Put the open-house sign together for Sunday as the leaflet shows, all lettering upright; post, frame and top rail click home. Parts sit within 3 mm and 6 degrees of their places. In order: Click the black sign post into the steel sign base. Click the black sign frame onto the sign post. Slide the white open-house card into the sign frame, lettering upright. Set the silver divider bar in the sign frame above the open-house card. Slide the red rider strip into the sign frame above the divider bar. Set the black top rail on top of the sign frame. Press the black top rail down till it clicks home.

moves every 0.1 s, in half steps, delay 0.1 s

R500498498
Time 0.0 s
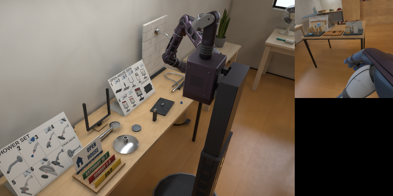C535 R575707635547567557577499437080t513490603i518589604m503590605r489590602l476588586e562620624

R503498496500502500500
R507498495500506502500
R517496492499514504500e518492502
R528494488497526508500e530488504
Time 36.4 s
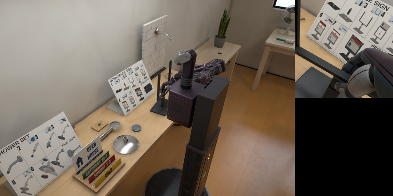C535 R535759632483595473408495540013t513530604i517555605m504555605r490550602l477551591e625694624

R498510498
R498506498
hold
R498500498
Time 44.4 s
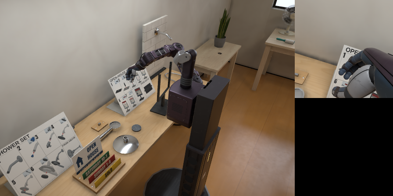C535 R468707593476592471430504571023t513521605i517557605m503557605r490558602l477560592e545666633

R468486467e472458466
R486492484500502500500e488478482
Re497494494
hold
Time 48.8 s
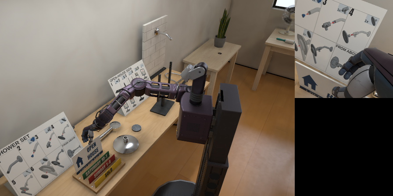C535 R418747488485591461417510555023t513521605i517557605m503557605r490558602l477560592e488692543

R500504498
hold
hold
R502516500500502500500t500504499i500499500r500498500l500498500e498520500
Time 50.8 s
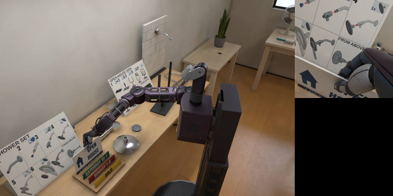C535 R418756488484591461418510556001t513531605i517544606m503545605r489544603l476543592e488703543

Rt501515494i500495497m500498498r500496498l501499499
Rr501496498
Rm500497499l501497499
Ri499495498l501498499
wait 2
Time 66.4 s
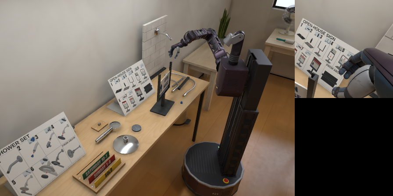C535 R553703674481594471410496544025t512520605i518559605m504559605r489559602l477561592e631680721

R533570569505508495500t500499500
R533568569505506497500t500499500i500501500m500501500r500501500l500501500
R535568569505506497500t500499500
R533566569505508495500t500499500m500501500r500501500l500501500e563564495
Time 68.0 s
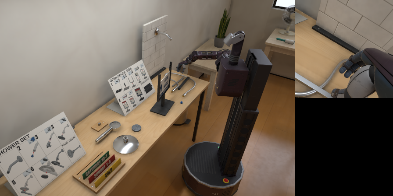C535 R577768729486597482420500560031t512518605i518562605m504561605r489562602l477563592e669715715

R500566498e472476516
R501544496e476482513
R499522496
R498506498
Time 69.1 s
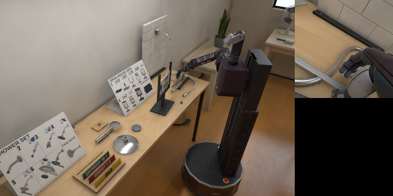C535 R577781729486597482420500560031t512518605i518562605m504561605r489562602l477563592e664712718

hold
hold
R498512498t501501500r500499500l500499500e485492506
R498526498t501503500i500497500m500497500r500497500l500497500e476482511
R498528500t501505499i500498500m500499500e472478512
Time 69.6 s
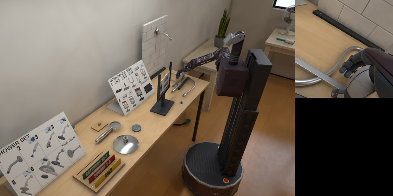C535 R577783729486597482420500560030t512518605i518561605m504561605r489562602l477563592e662710719

R500522498t500502500i500497500m500498500e470476512
R500514498t500504499r500499500
Rt500498500i499500500m499500500
Rt500504500i500498500m500499500
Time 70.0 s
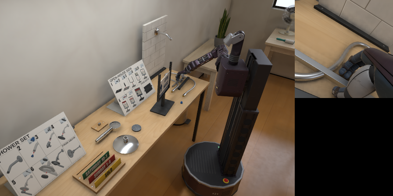C535 R577788729486597482420500560024t513522604i518558605m504559605r489559602l477561592e658707721

Rt500502501i500496500m500495500r500495500l500495500
hold
Rt500503500i500495500m500495500r500495500l500495500
Rt500505500i500495500m500495500r500495500l500495500
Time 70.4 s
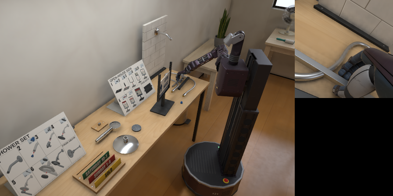C535 R577788729486597482420500560018t513524605i518555605m503555605r489554602l477556592e658707721

Ri500495500m500495500r500495500l500495500
Rt499504500i500495500m500495500r500495500l500495500
Rt499501500i500495500m500495500r500494500l500495500
Rt500503499i500499500m500499500r500496500l500495500
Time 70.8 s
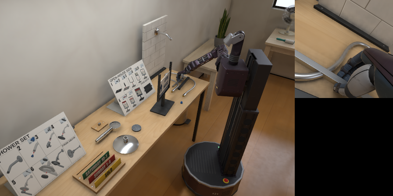C535 R577788729486597482420500560010t513527605i518549606m503550606r489549603l477550592e658707721

Rt501509497i500498499m500500499r500498499
Rt502516495i500496498m500499499r501498499
Rt501516494i499494497m500497498
Rt500514495i499492497m500496498l500499500
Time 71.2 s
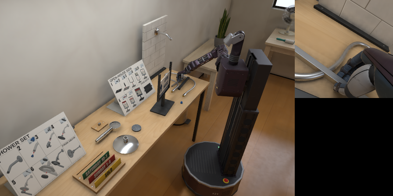C535 R577788729486597482420500560008t514529604i518550606m503549605r489548602l477547592e658707721

Ri499491497
Ri500490497
hold
R500498498
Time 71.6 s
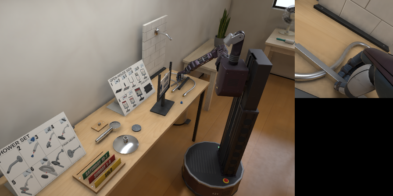C535 R577788729486597482420500560007t514530604i518550606m503549605r490547602l477546592e658707721

R500490498
R500482498
R500480498
R498480498e500484502
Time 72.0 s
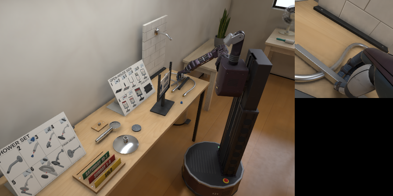C535 R577785729486597482420500560007t514530604i518550606m503549605r490547602l477546592e660706720

R498480498
R498482498
hold
Rt499513496
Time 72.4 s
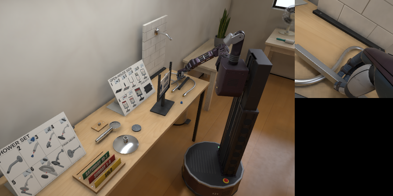C535 R577781729486597482420500560007t514530604i518550606m503549605r490547602l477546592e660704720

hold
R498498498
R498494498
R500480498e504486501
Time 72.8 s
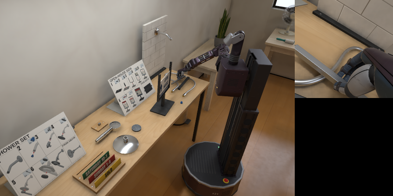C535 R577781729486597482420500560007t514529605i518550606m503549605r490547602l477546592e660704720

R498458498e510480499
R495432495
R487412490
R478404481500496498500
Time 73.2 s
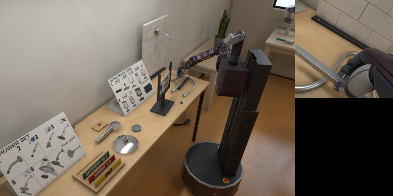C535 R576767728486597482420500560007t514529605i518550606m503549605r490547602l477546592e664700719

R469406474
R456412466500496500500
R445418458502494502500
R438428451502492500500
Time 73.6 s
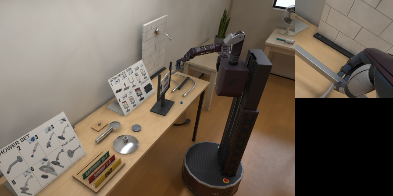C535 R569750722487598482418500558007t514529605i518550606m503549605r490547602l477546592e660698721

R433434446500492500500
R433438444500494500500
R433440442502492500500
R436440437502492502500t498513495m501498499
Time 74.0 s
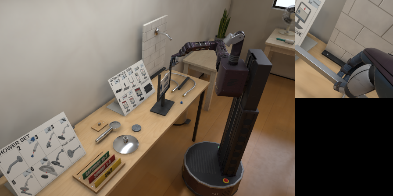C535 R555735711488598482415499553007t514529605i518550606m503549605r490547602l477546592e644697723

R441442431502492502500
R450440426502492500500e424476494
R456440423500492500500e427466488
R463440418500492500500
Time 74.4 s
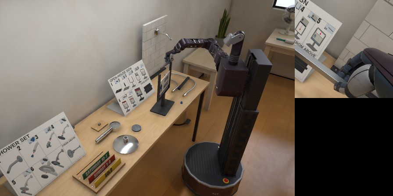C535 R542722696489598483412498548007t513529604i518549606m504549605r490547602l477546592e627691722

R471442415502492500500
R478444410502492502500e441448476
R484444409500492502500e449434471
R490444408500492500500e456426466
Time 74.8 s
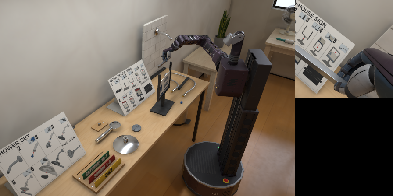C535 R536710677489598483409497542007t513529604i518549606m504549605r490547602l477546592e613680717

R495446406500492500500e461420458
R499446405500492500500e470414452
R501446405500494500500e476410442
R501446405502494500500e483408435
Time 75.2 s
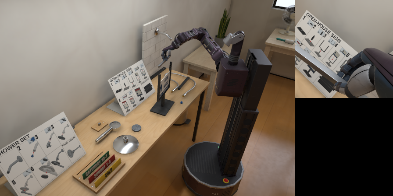C535 R535697654490598483407497537007t513529604i518549606m504549605r490547602l477546592e605662706

R501450407502492500500e489412430
R501470417500492500500e486440440
R501494434
R501518462500498502500t499513496m500498500r500498499l501499499
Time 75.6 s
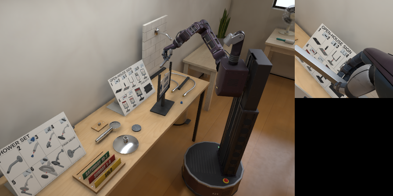C535 R536690638491598484406497533007t513529604i518549606m504549605r490547602l477546592e602648693

R500530486
R500520498
R502506498l500501500
hold
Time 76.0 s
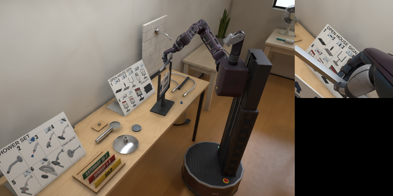C535 R535695636490598483406496532007t513529605i518549605m504549605r490547602l478546591e600649692

hold
hold
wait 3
R503500496
hold
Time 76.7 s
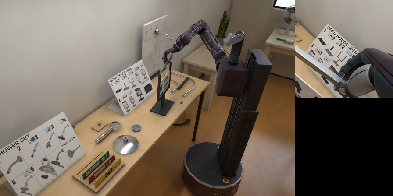C535 R536695635490598483405496532007t513529605i518549605m504549606r490547602l478547591e600649692

hold
hold
R502512500498502498500
R502524500499504496500
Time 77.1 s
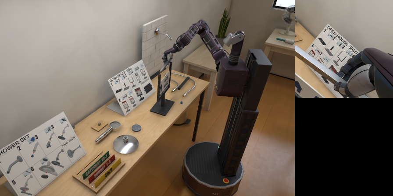C535 R536697636491598483406497533007t513529605i518549605m504549606r490547602l478547591e600649693

R501524496498504498500
R499520492
R499520494
R501518496498500502500
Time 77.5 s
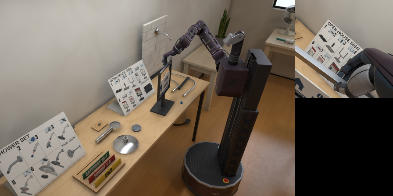C535 R535702635491598482406498535007t513529605i518549605m504549606r490547602l478547591e598651692

R502510498t500513496r500499499l499501500
R502504498
hold
hold
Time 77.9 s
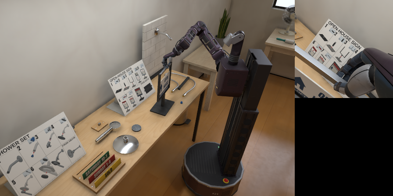C535 R536703635491598481406498535007t513529605i518549606m504549606r489548602l477548591e598652693

R500518498498500500500e499504504
R502540500496500501500e495514507
R502556500496500501500e487522508
R500560498
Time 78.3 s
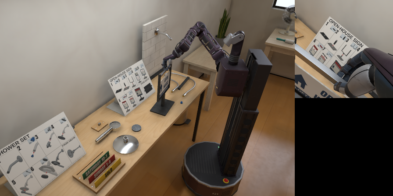C535 R536710635490597479406498535007t513529605i518549606m504549606r489548602l477548591e596654694

R501548496
R503528496r500499500
hold
R502502498
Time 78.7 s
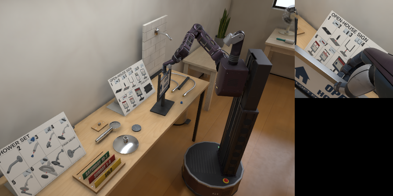C535 R536717635490597479406498535007t513529605i518549606m504549606r489548602l477548591e593657694

R500500498
hold
Rt500510497i499493498r500499500
Rt500503499i500498499m500499500r500499500
Rt500499500i500501500m500501500r500501500l500501500
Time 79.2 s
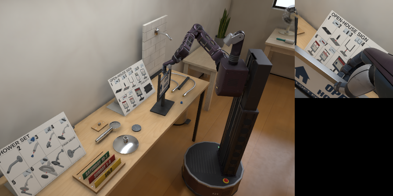C535 R535717635490597479406498535008t513529605i518550606m504549606r489548602l477548591e593657694

Rt500497500i500503500m500503500r500504500l500504500
Rt500495500i500505500m500506500r500506500l500506500
Rt500494500i500506500m500506500r500507500l500508500
Rt500497500i500503500l500506500
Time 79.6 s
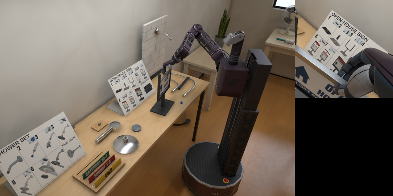C535 R535717635490597479406498535018t513524605i518555606m504554606r489553602l477554591e593658694

Rl500504500
hold
hold
R500486498t499498500i500502500m500502500r500503500l500503500
R500474498500502500500t499496500i500505500m500504500r500505500l500505500
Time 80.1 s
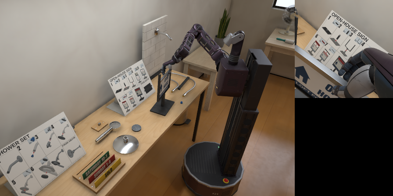C535 R535717635490597479406498535021t513523605i518556606m504556606r489556602l477558591e594657694

R492470497498504500500
R478470497496508501500i500502500m500501500r500501500l500502500
R454476498492516503500
R430486496487522504500t500501500i500498500r500498500l500499500e474500472
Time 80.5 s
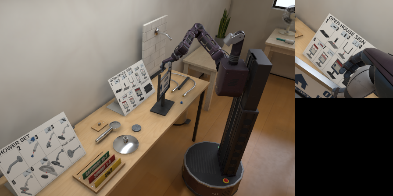C535 R532711635489597477408499539028t512519605i518560606m504560606r489560602l477562591e593656692

R416490495485528504500
R414490494485530504500t500503499m500499499l500498500
R418490495485528506500t500502500i500499500r500499500
R426490496487526506500t500502500i500498500l500498500
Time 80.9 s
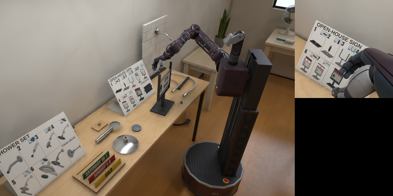C535 R513708634481593469418502557025t512521604i518558606m504558605r489559602l477561591e585658684

R444492496489520505500t500501500i500499500m500499500
R464494495494512503500t501500500e485504478
R484498496497506504500t500499500e494498487
Rt500499500
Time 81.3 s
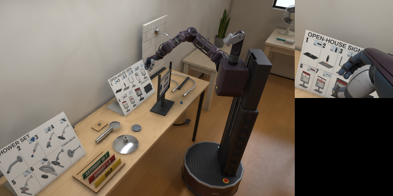C535 R502707633475591466426505567022t513522605i518557606m504557605r489558602l477559591e581659679

R502498498
hold
R500498498500500500500
B502504501
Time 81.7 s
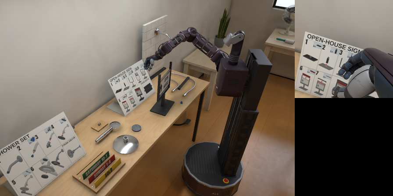C535 R502707634474590466426504567023t513521605i518557606m504557605r489558602l477559591e581659679

B505511504
R501500492 B508519507
B512527510
B515534513
